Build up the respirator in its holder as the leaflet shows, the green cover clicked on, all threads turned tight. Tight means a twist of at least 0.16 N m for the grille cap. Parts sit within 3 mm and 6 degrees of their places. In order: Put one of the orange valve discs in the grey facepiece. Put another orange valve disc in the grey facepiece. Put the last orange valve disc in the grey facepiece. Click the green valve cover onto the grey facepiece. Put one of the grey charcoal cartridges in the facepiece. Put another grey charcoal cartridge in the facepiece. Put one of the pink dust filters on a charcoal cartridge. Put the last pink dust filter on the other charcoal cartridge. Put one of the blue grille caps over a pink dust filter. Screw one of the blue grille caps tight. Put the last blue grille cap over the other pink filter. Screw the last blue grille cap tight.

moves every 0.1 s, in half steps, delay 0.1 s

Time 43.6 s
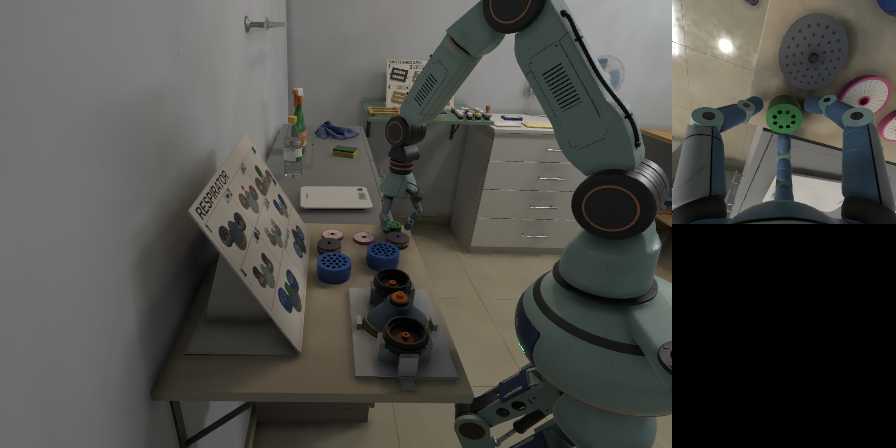C527 R544619485500600500401500514054t500465647i530517646m470518646e579488443

Rt500506499i496498500m504498500
hold
Rt500506500m504498500
Rt500504500i496498500m504497500
Rt500504500i496498500m504497500
Rt500505500m504497500
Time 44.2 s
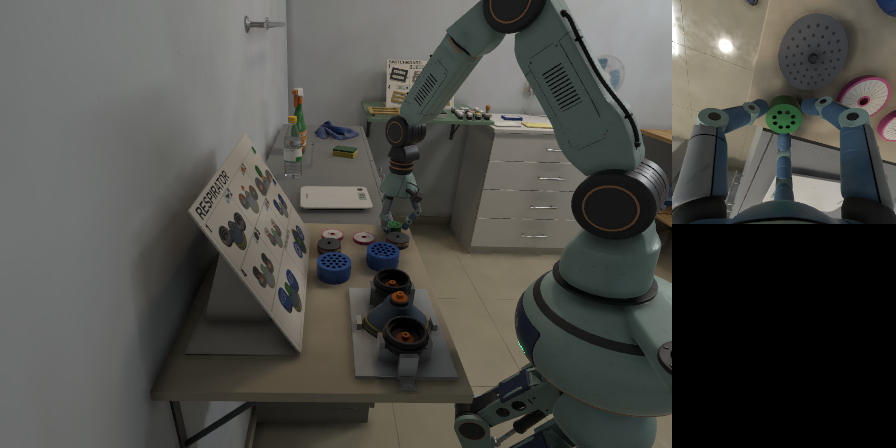C527 R544619485500600500401500514042t500472646i526515646m475515646e579488443

Rt500499500i499500500m500500501
Rt500511496i486492494m514492494
Rt500522489i472484484m529484483
Rt500531483i464479474m538479472
Ri465480475m536480474
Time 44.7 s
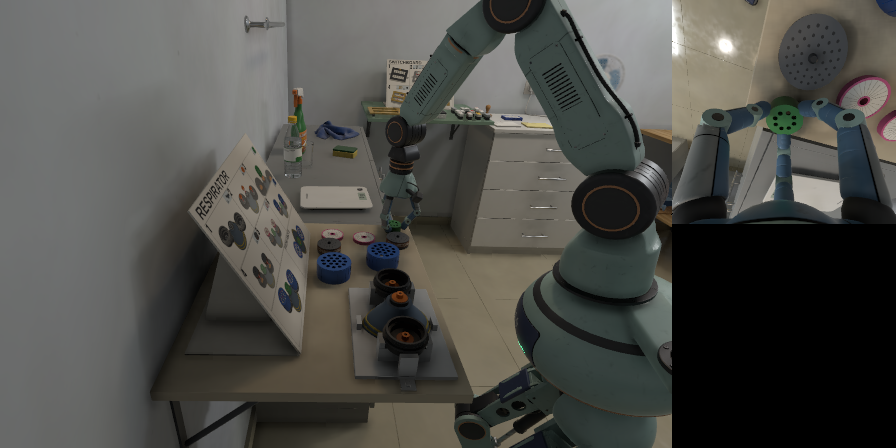C527 R544619485500600500401500514035t500476645i523513645m478513645e579488443

Rt500528484
Rm534479476
hold
hold
R500492500
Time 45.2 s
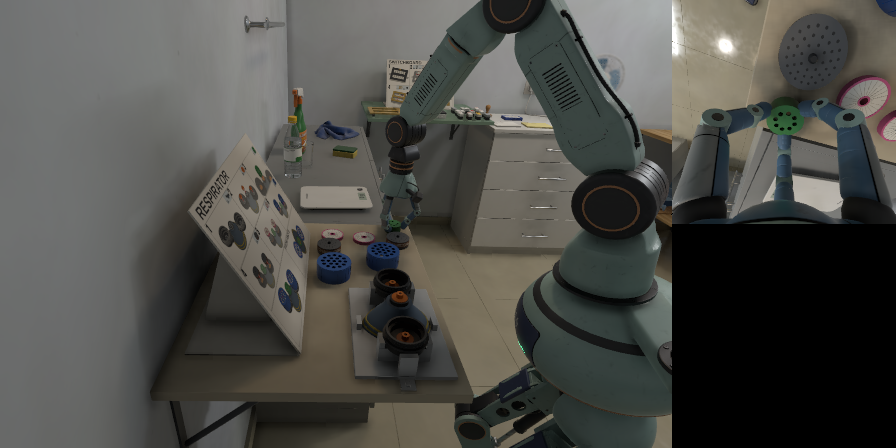C527 R544619485500600500401500514035t500476645i523513645m478513645e579488443

R500480498
R499470490
R498462478
R494458454
R491460432
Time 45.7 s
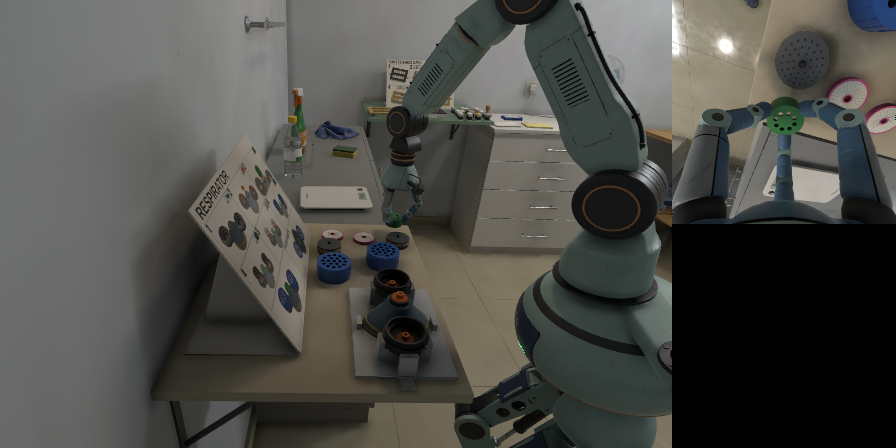C527 R543612481500600500401500514035t500476645i523513645m478513645e582485438

R488468412
R487476400
R488482398
R488484396
R486486396
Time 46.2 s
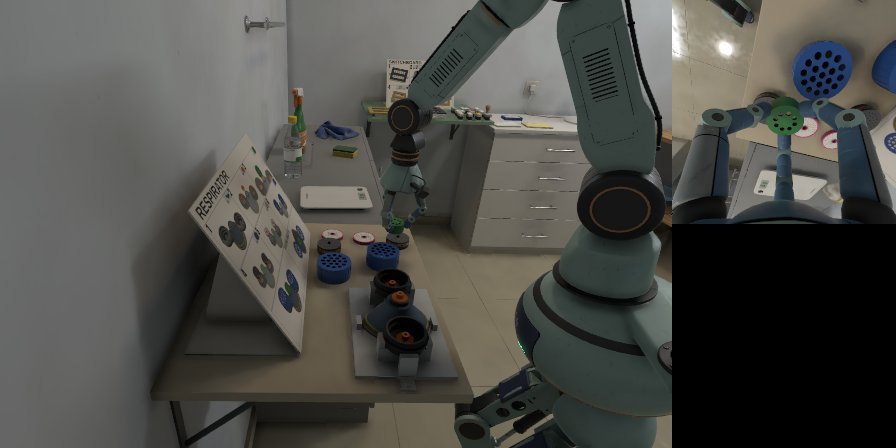C527 R540604456500600501401500514035t500476645i523513645m478513645e588477424

R485486394496500501500
R486486396
R488488396
R488488396
R485486394
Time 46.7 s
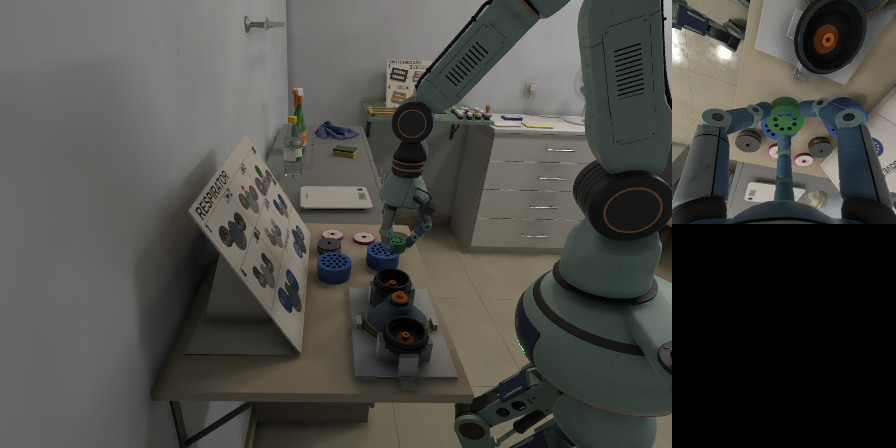C527 R536600427500600501401500514035t500476645i523513645m478513645e594474414

R486486396
R486486398
R489488410496500499500
R490490422
R492494444
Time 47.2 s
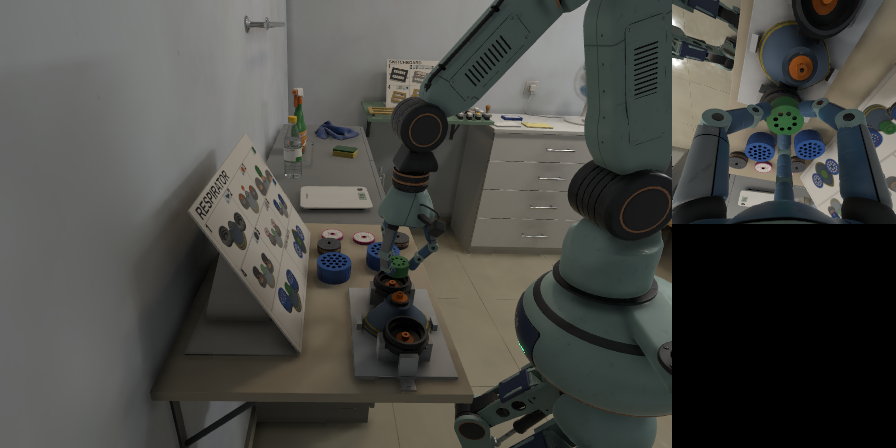C527 R533597401500600501401500514035t500476645i523513645m478513645e595473408

R494496462
R495498481
hold
R500500500
hold
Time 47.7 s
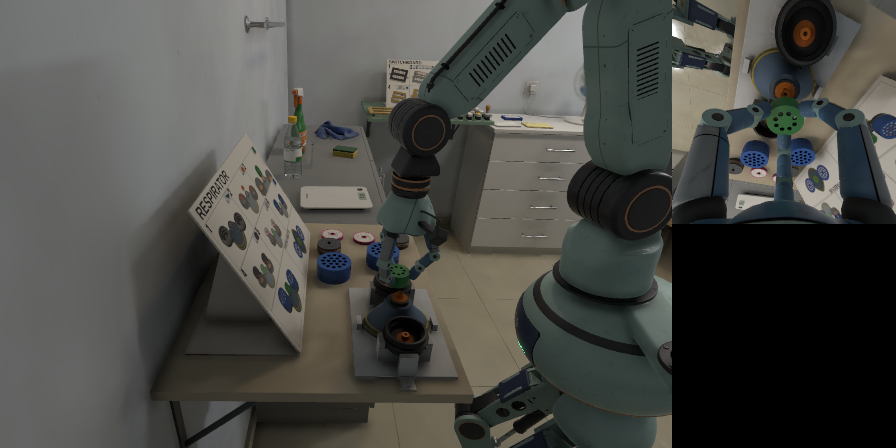C527 R532596394500600500401500514035t500476645i523513645m478513645e594473406

hold
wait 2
R505506486
R510510475
R507516480
R504522491
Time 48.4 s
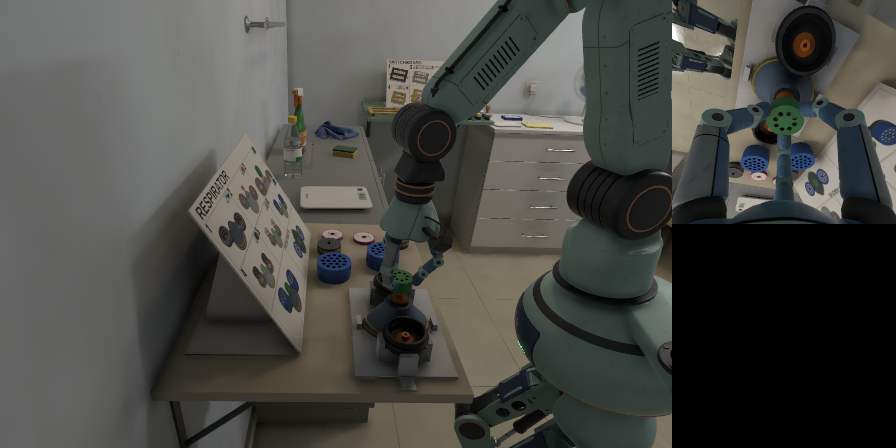C527 R533598390500600500401500514035t500476645i523513645m478513645e593474406

R501520498
R500516500
R500514500t500527485i464481475m534479475
R500512500
R500510500
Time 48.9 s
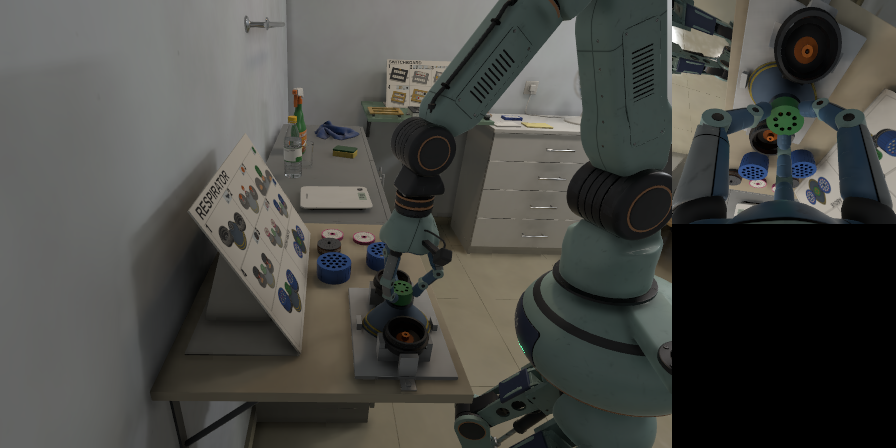C527 R533602390500600500401500514035t500476645i523514645m478513645e590475405

R500510500
R500506500
R500504500
R500504500
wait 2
R500510500
R500514500
R500520500
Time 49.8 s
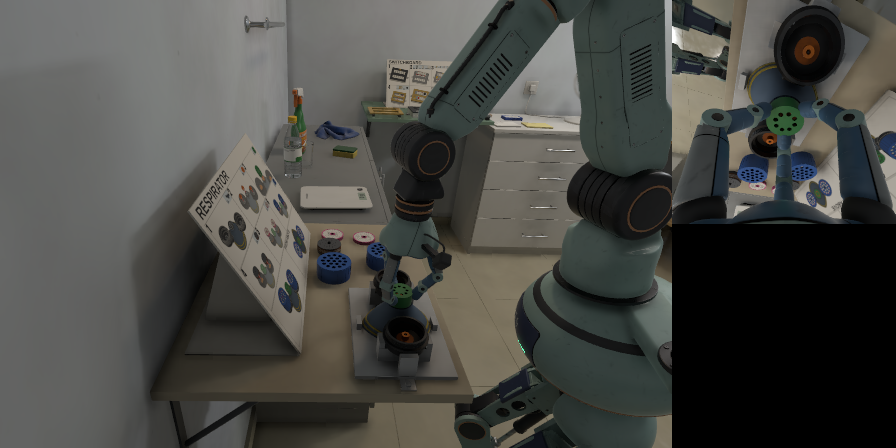C527 R533604390500600500401500514034t500476645i522514645m478513645e589475405

R500526500t500527485i466479476
R500526500
R500528502
hold
hold
R500516500
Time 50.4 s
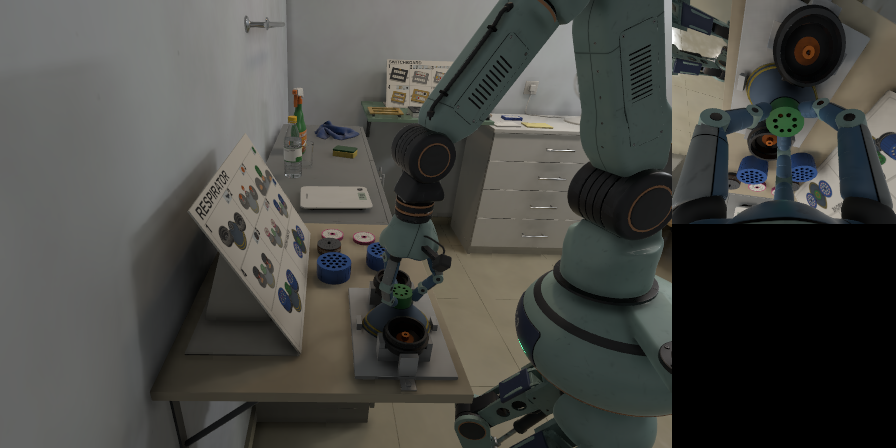C527 R533604390499600500401499514034t500476644i522513644m478513644e588476405

R500506500
R500498502
R500494502
R500494500
R500496500
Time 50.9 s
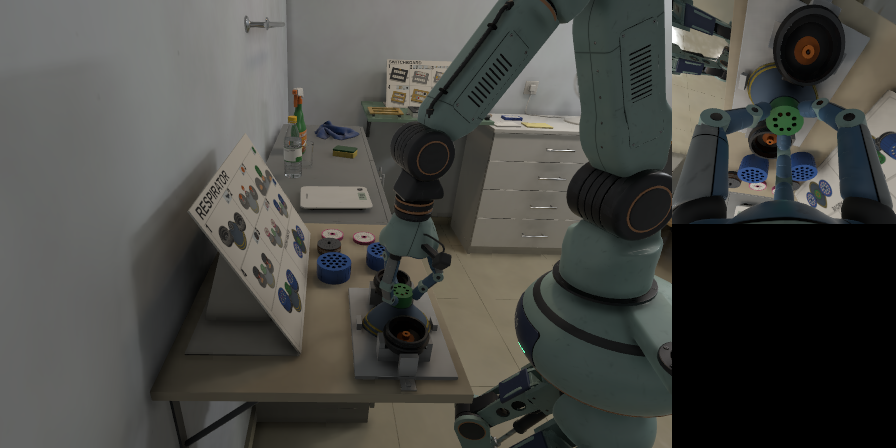C527 R533603390500600500401500514035t500476644i522513645m478513644e589475405

hold
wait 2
R500502500
R500506500t500522490i473484484m527484484
Rt500508497i490494496m510494496
Rt500499500i501500500m499500500
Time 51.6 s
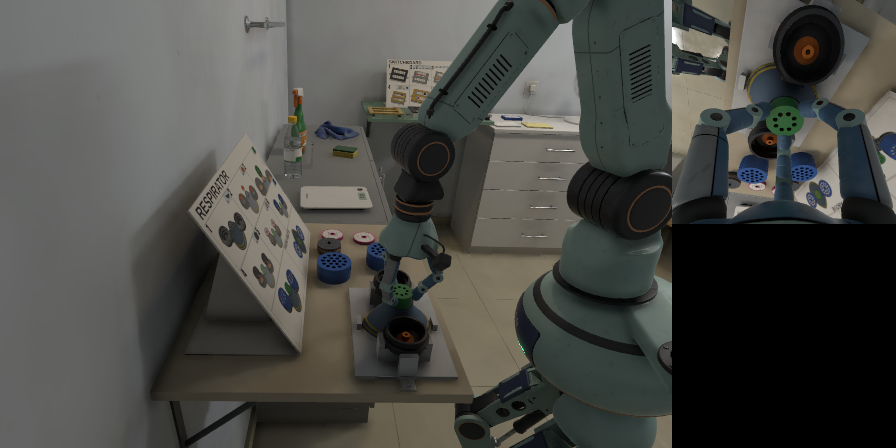C527 R533604390500600500401500514035t500476645i523513645m478513645e589475405

Rt500497500i502501500m498501500
Rt500497500i502501500m498501500
hold
R500502500
hold
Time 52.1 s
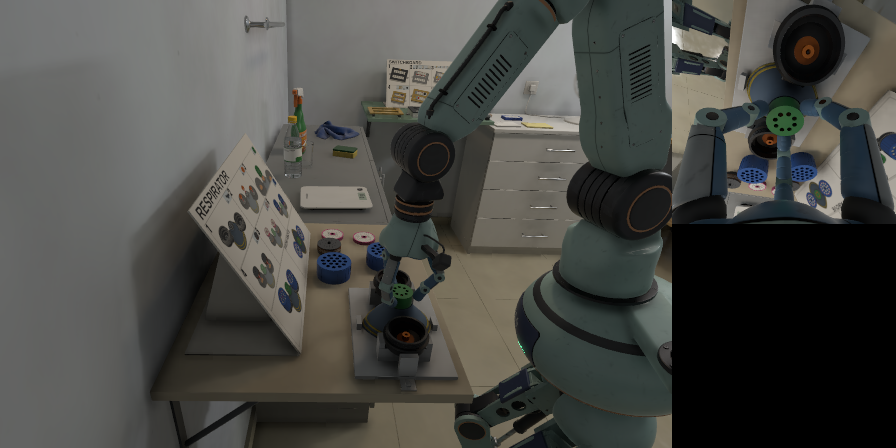C527 R533604390500600500401500514042t500472645i526515645m475514645e589476405

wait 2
R500484502
R498470507499500502500t500494500i505503500m495503500
R488472534494502508500t500484501i514508501m486508501
R479482563486502512500t500484501i514508501m486508501
R472494586481502515500t500488501i510506501
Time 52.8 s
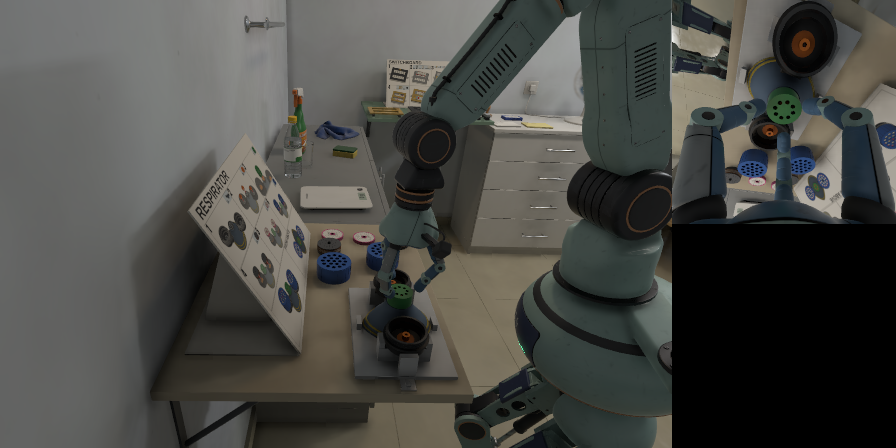C527 R532600393497600498401498514053t500465645i530517645m470517645e593474406

R467502597478504518500m495503501
R466508602476504521500
R467510604477504522500
R469512603475504525500
R468512601475504525500
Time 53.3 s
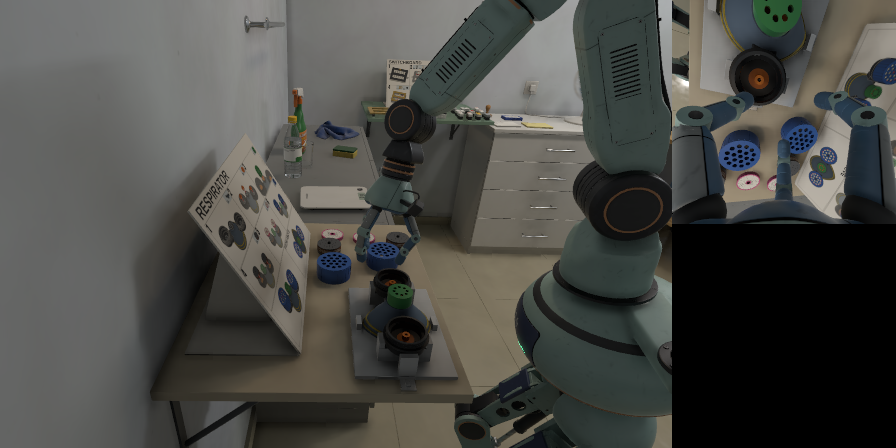C527 R522600421478594473404483521077t500453646i540523646m460523647e589476418

R466512602475504525500
R464512600475504525500
R466512600475504525500
R467512597477502522500
R471512586480502520500
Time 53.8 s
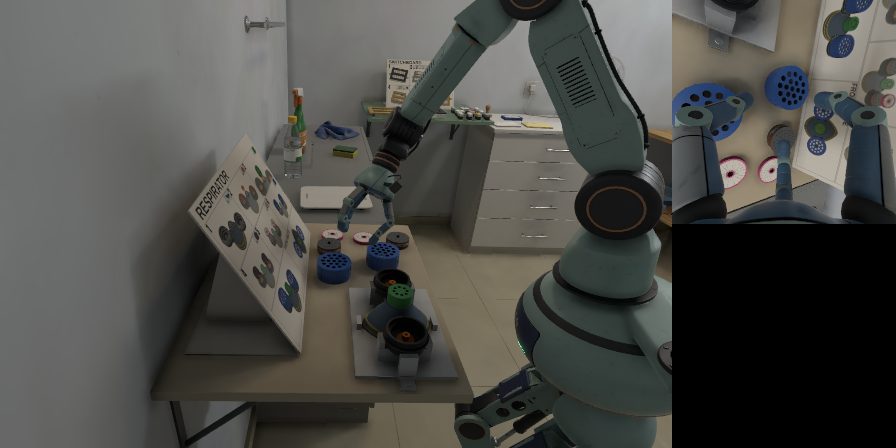C527 R513602445458579455410469530077t500453646i540523646m460523647e580485436

R475510571483504515500
R482506552488502511500
R488504534494502508500
R494502516
hold
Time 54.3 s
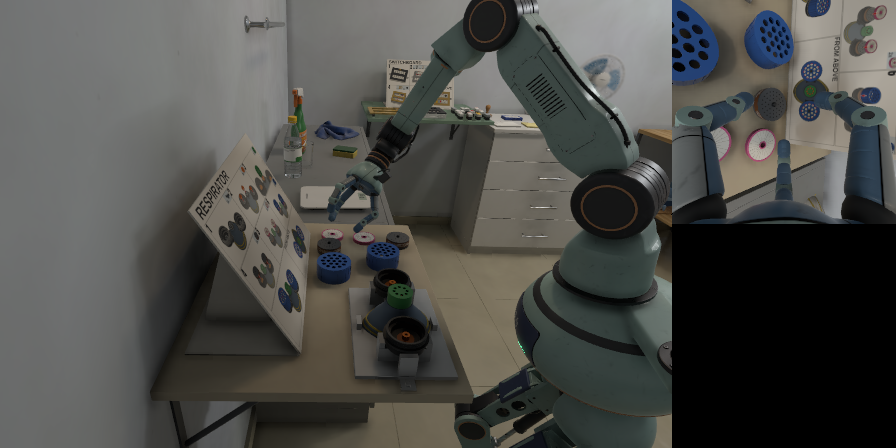C527 R507604463448566446415462536077t500453646i540523646m460523647e574497451

R500500500500500500500
hold
hold
hold
hold
R491508490
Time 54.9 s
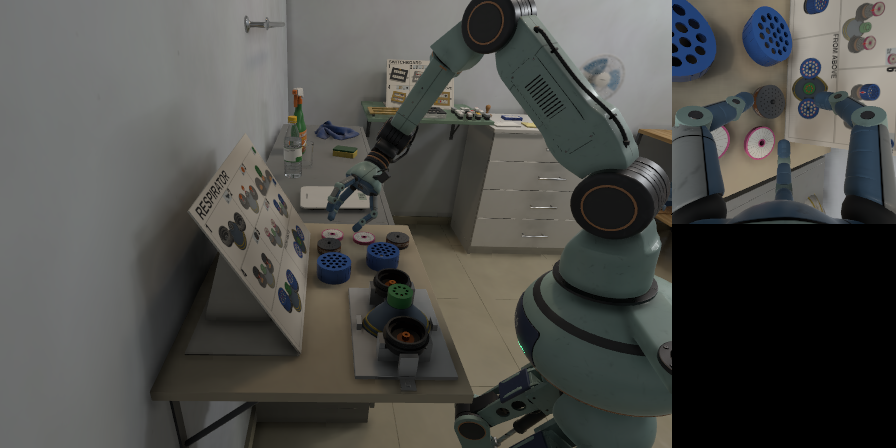C527 R507604463448566446415462536077t500453646i540523646m460523647e574497452

R482518480
R475530474
R472536470
R477538475
R485532483
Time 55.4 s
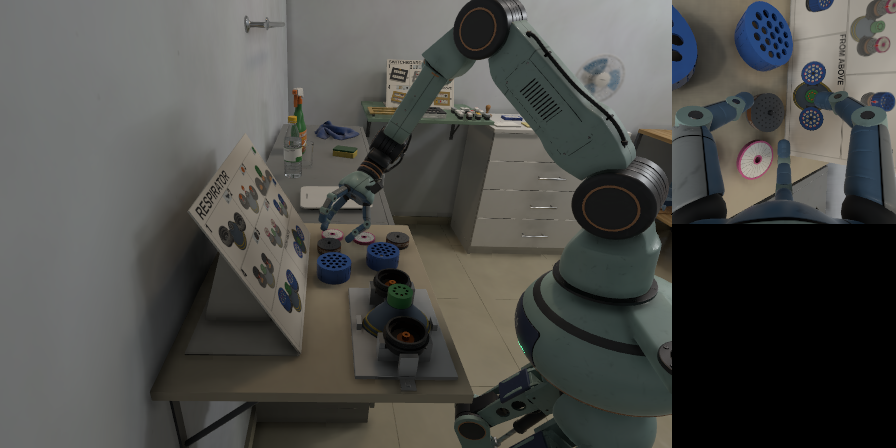C527 R502610458448566445415462536077t500453646i540523646m460523647e570500451

R491522490
R497514495
hold
R500502500
Rt500505500i496498500m504498499
